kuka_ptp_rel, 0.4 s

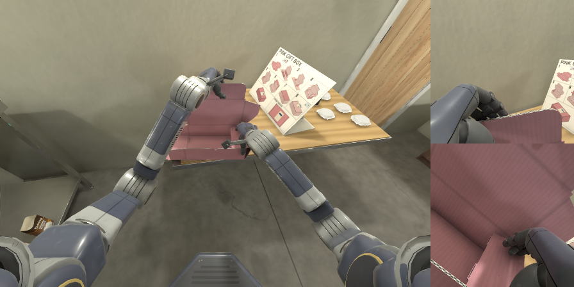R joints 35 38 -66 100 7 -68 35, 578 -108 848, 28 3 -96, 95 10 28, 96, tips 14 -10 122, 21 106 124, 3 100 126, -13 107 122, -28 104 102. L joints 1 54 -32 87 7 -66 54, 655 -26 1048, 46 -48 -75, -89 -17 -43, 40, tips 15 -19 125, 21 -74 125, 4 -75 125, -12 -74 122, -28 -77 109. Torso joints 506. Base. Head 0 49. Camera 111 0 1364, 66 0 -75, 0 -100 0

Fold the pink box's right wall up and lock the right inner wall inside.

R: PTP_REL {A1 1.24, A2 3.35, A3 -0.01, A4 -2.23, A5 12.15, A6 2.59, A7 -10.11}
R: GRIP(95.6)
R: SET_middle({middle_x 0.4, middle_y 5.1, middle_z -0.6})
L: PTP_REL {A1 0.06, A2 -0.04, A3 0.02, A4 0.04, A5 0.05, A6 0.02, A7 -0.04}
L: GRIP(40.2)
L: SET_little({little_x 0.4, little_y 0.4, little_z 0.9})
